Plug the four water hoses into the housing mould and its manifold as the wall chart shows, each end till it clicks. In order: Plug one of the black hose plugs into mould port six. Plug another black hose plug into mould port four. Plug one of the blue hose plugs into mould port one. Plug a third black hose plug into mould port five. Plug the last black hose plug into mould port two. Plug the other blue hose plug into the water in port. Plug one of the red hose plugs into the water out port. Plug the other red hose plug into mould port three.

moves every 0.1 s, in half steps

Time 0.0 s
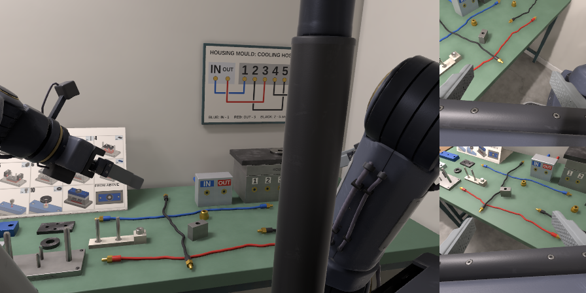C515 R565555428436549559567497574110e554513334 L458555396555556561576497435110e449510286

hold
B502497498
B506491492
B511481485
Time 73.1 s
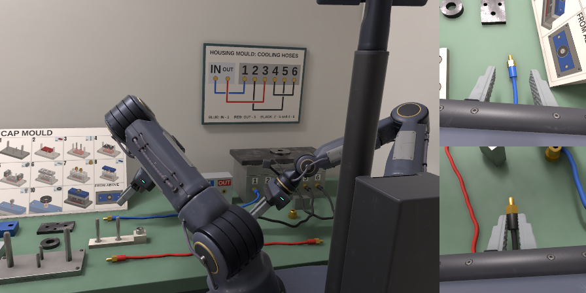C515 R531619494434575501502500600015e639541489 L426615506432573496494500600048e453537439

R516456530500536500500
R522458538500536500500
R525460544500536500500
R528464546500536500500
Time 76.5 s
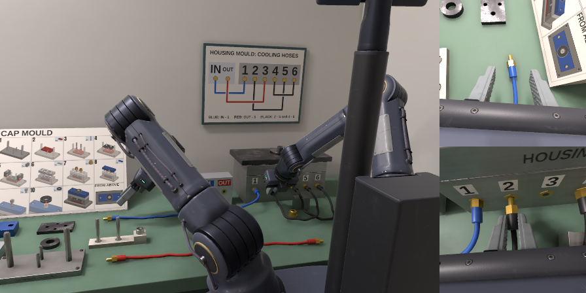C515 R553620545484575564597500524015e612522479 L426615506432573496494500600048e453537439

R498498510
R499498512500500500500
R499498512
R498498514
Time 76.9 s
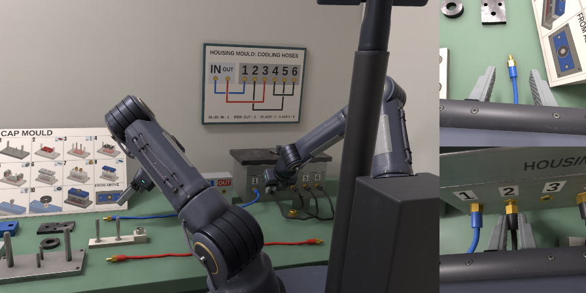C515 R553620547484576563597500524015e612523480 L426615506432573496494500600048e453537439

R498498514
R498498519
R497498521
R496498524
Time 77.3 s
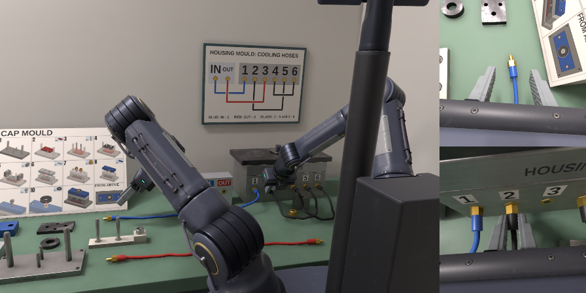C515 R552620549484576563597500524015e612523480 L427615506432573496494500600048e453537439

hold
hold
R500498513
R500498509
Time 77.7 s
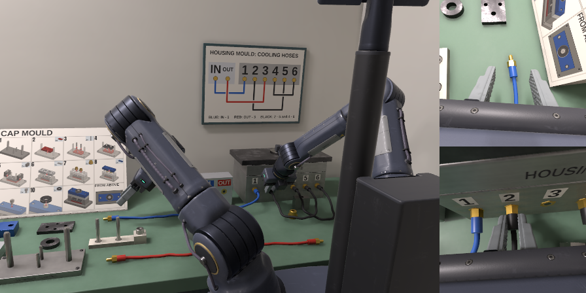C515 R552620549484576563597500524015e611524481 L427615506432573496494500600048e453538439

R500498504
R503498501
R503498496
R504498494
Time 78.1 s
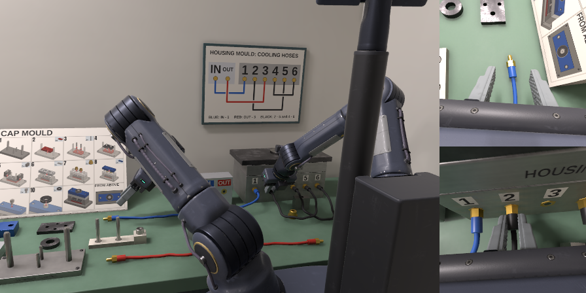C515 R552620549484575564597500524015e612523480 L426615506432573496494500600048e453537439

hold
hold
R503498496
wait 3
R503498496500500500516
hold
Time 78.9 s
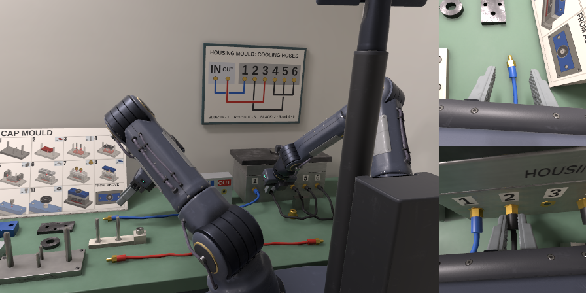C515 R552620549483575564597500525015e612523480 L426615506432573496494500600048e453537439

hold
hold
hold
hold
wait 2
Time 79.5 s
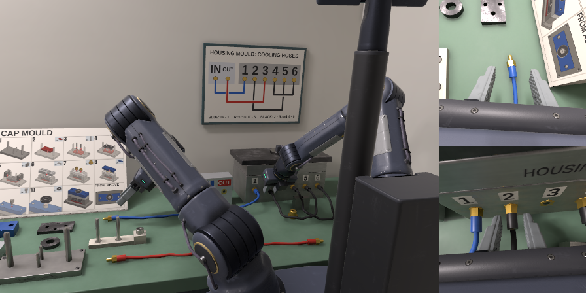C515 R553620548484575564597500525031e612523480 L426615506432573496494500600048e453537439

L499504498500500500496
L495510498500500500492
L486522498500498500500
L482530500
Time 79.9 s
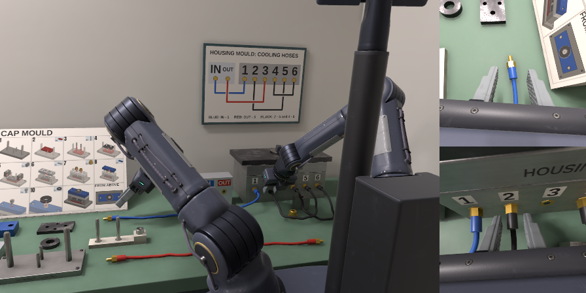C515 R553620548484575564597500525031e612523480 L425618506432573495493500600040e453539440

L482536500500498500500
L482536500
L486532498
L492528497
